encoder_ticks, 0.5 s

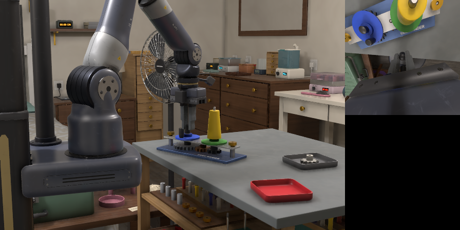R joints -28 28 107 0 44 -2, 378 169 112, 0 0 -100, 50 -87 1, 17. Torso joints 465. Base. Camera -139 -1289 389, 30 94 -16, 95 -30 -1
1730,2367,3270,2044,2553,2029,17,465,0,0,2048

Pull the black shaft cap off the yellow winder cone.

1725,2517,3303,2045,2372,2034,0,465,0,0,2048
